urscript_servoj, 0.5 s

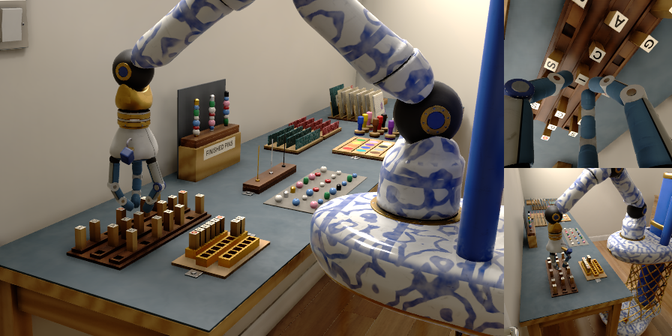R joints -26 42 -14 90 13 49 8, 555 151 71, 0 1 -100, 100 0 0, 16, tips 0 -28 146, 9 5 146, -9 5 146. Torso joints 519. Base. Camera -155 1070 482, 43 -86 -28, -89 -46 4
servoj([-0.4579, 0.7344, -0.2410, 1.5710, 0.2265, 0.8592, 0.1311])
rq_move(226)
set_thumb([0.000, -0.028, 0.146])
set_index([0.009, 0.005, 0.146])
set_middle([-0.009, 0.005, 0.146])
set_torso([0.519])
set_base([0.000, 0.000, 0.0000])

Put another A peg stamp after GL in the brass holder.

servoj([-0.4496, 0.7662, -0.2329, 1.5680, 0.2327, 0.8292, 0.1246])
